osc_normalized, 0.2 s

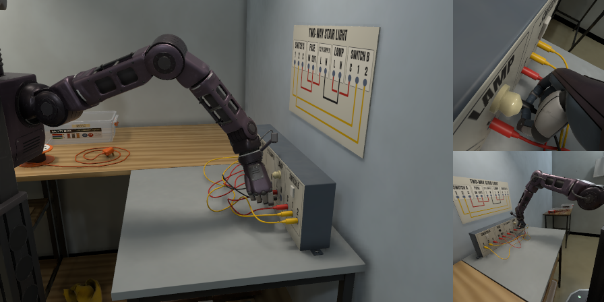R 131 -696 858, 38 -20 -90, -90 -31 -31, 2, tips 14 28 90, 15 47 92, 5 38 53, -9 35 48, -18 35 43. Base. Camera -782 -731 1309, 93 15 -32, 16 -99 0

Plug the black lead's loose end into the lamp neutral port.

[0.003, -0.001, 0.002, 0.000, 0.000, 0.000, 1.00, 0.000, 0.000, 0.000, 0.000, 0.000, 0.000, 0.000, 0.000, 0.000, 0.000, 0.000, 0.000, 0.000, 0.000, 0.000, 0.000, 0.000, 0.000]
